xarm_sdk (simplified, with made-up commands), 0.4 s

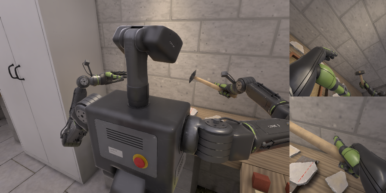R 618 -185 185, 12 54 -83, 99 1 15, 0, tips 65 97 77, 22 34 65, 6 35 56, -11 33 52, -28 42 69. L 404 316 322, 35 -94 0, -93 -35 6, 96, tips 15 12 123, 21 -106 124, 4 -106 125, -13 -107 122, -28 -104 102. Base. Camera -377 -230 603, 81 42 -41, 45 -89 -2
right.set_servo_cartesian([618.4, -185.5, 185.1, 169.9, -32.1, 96.2])
right.set_gripper_position(0)
right.move_thumb(64.6, 97.0, 77.2)
right.move_index(21.5, 33.7, 64.9)
right.move_middle(5.7, 34.6, 56.4)
right.move_ring(-11.3, 33.0, 51.9)
right.move_little(-28.2, 41.9, 68.8)
left.set_servo_cartesian([403.8, 316.0, 322.3, 93.0, -86.7, 17.7])
left.set_gripper_position(850)
left.move_thumb(15.0, 12.0, 123.1)
left.move_index(21.1, -105.6, 124.2)
left.move_middle(4.0, -106.2, 125.3)
left.move_ring(-12.6, -106.9, 121.5)
left.move_little(-28.1, -104.4, 102.2)
base.move(0.0, 0.0, 0.0)

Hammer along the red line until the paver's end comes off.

right.set_servo_cartesian([620.4, -228.8, 27.5, 175.7, -4.8, 96.4])
right.move_thumb(64.9, 95.8, 79.3)
right.move_index(21.8, 34.6, 61.5)
right.move_middle(5.6, 37.1, 55.8)
right.move_ring(-11.5, 33.8, 48.6)
right.move_little(-28.3, 42.2, 67.2)
left.set_servo_cartesian([404.0, 315.0, 322.9, 95.0, -86.6, 15.7])
base.move(0.0, -0.1, 0.0)
